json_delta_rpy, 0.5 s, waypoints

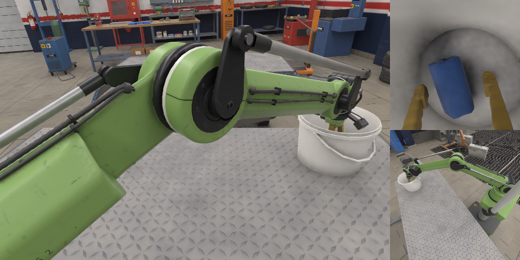R 950 601 842, 23 15 -96, -80 -53 -28, 88. Camera 418 -47 1340, 7 87 -49, 99 -11 -6

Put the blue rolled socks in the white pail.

{"arm": {"position": {"x": -7.9, "y": -5.7, "z": 62.9}, "rotation": {"roll": -0.4, "pitch": -0.3, "yaw": 0.0}, "grip": 0.95}}
